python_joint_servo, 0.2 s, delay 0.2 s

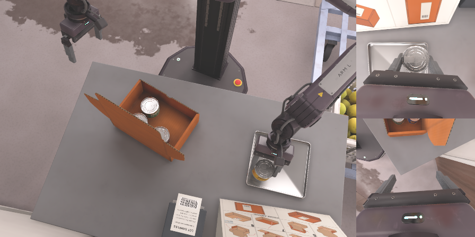R joints 134 55 -123 123 -76 10 72, 447 -239 280, 21 -3 -98, 97 -13 21, 110. L joints 91 75 -121 100 -37 -17 -65, 515 410 63, 44 4 -90, 10 -100 0, 64. Torso joints 770. Base. Camera 833 269 1119, -32 -17 -93, -42 91 -2
right.servo_j([2.335, 0.962, -2.149, 2.155, -1.333, 0.183, 1.258])
right.gripper.move(0.110)
left.servo_j([1.593, 1.309, -2.113, 1.752, -0.642, -0.300, -1.133])
left.gripper.move(0.064)
torso.move(0.770)
base.move(0.000, 0.000, 0.000)

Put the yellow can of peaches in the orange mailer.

right.servo_j([2.334, 0.961, -2.149, 2.153, -1.332, 0.182, 1.257])
left.servo_j([1.655, 1.283, -2.022, 1.953, -0.834, -0.391, -0.991])
left.gripper.move(0.054)
